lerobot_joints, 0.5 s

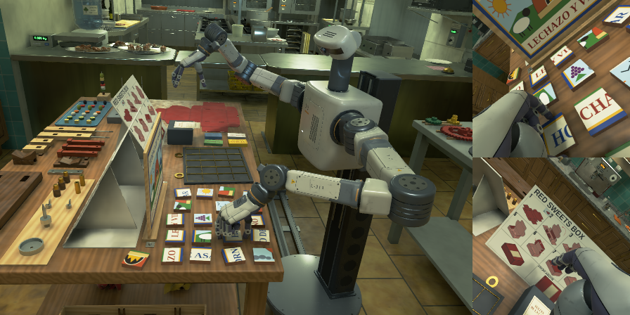R joints 97 62 -59 104 -102 97 -142, 534 -324 283, 0 0 -100, 100 0 0, 96, tips 15 -12 123, 21 106 124, 4 106 125, -13 107 122, -28 104 102. L joints 75 82 -82 123 60 -56 42, 492 335 17, 0 0 -100, -99 13 0, 39, tips 15 -10 124, 15 -83 125, 6 -43 74, -10 -40 66, -22 -39 60. Torso joints 607. Base. Camera 718 1161 667, -24 -87 -43, -97 23 6
{"right_j1.pos": 97.4, "right_j2.pos": 62.1, "right_j3.pos": -59.1, "right_j4.pos": 104.2, "right_j5.pos": -101.9, "right_j6.pos": 97.3, "right_j7.pos": -142.4, "right_grip.pos": 100, "right_thumb_x.pos": 14.9, "right_thumb_y.pos": -12.0, "right_thumb_z.pos": 123.1, "right_index_x.pos": 21.1, "right_index_y.pos": 105.6, "right_index_z.pos": 124.2, "right_middle_x.pos": 3.9, "right_middle_y.pos": 106.3, "right_middle_z.pos": 125.3, "right_ring_x.pos": -12.5, "right_ring_y.pos": 106.7, "right_ring_z.pos": 121.6, "right_little_x.pos": -28.1, "right_little_y.pos": 104.4, "right_little_z.pos": 102.2, "left_j1.pos": 74.8, "left_j2.pos": 81.5, "left_j3.pos": -82.3, "left_j4.pos": 122.7, "left_j5.pos": 60.2, "left_j6.pos": -55.6, "left_j7.pos": 42.5, "left_grip.pos": 40, "left_thumb_x.pos": 15.2, "left_thumb_y.pos": -9.7, "left_thumb_z.pos": 124.4, "left_index_x.pos": 15.3, "left_index_y.pos": -83.2, "left_index_z.pos": 125.4, "left_middle_x.pos": 6.3, "left_middle_y.pos": -43.3, "left_middle_z.pos": 74.3, "left_ring_x.pos": -10.2, "left_ring_y.pos": -40.5, "left_ring_z.pos": 66.2, "left_little_x.pos": -21.7, "left_little_y.pos": -39.5, "left_little_z.pos": 60.0, "t1.pos": 607.3, "forward.pos": 0.0, "left.pos": 0.0, "turn_left.pos": 0.0}

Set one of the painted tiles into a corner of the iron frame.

{"right_j1.pos": 97.4, "right_j2.pos": 62.2, "right_j3.pos": -59.1, "right_j4.pos": 104.2, "right_j5.pos": -101.9, "right_j6.pos": 97.3, "right_j7.pos": -142.4, "right_grip.pos": 100, "right_thumb_x.pos": 14.9, "right_thumb_y.pos": -12.0, "right_thumb_z.pos": 123.1, "right_index_x.pos": 21.1, "right_index_y.pos": 105.6, "right_index_z.pos": 124.3, "right_middle_x.pos": 3.9, "right_middle_y.pos": 106.3, "right_middle_z.pos": 125.3, "right_ring_x.pos": -12.6, "right_ring_y.pos": 106.7, "right_ring_z.pos": 121.6, "right_little_x.pos": -28.1, "right_little_y.pos": 104.3, "right_little_z.pos": 102.2, "left_j1.pos": 74.9, "left_j2.pos": 81.5, "left_j3.pos": -82.3, "left_j4.pos": 122.7, "left_j5.pos": 60.2, "left_j6.pos": -55.6, "left_j7.pos": 42.5, "left_grip.pos": 17, "left_thumb_x.pos": 18.2, "left_thumb_y.pos": -49.4, "left_thumb_z.pos": 114.4, "left_index_x.pos": 19.1, "left_index_y.pos": -42.6, "left_index_z.pos": 114.5, "left_middle_x.pos": 6.3, "left_middle_y.pos": -43.3, "left_middle_z.pos": 71.3, "left_ring_x.pos": -10.2, "left_ring_y.pos": -40.5, "left_ring_z.pos": 63.2, "left_little_x.pos": -20.6, "left_little_y.pos": -39.5, "left_little_z.pos": 56.7, "t1.pos": 607.3, "forward.pos": 0.0, "left.pos": 0.2, "turn_left.pos": 0.0}
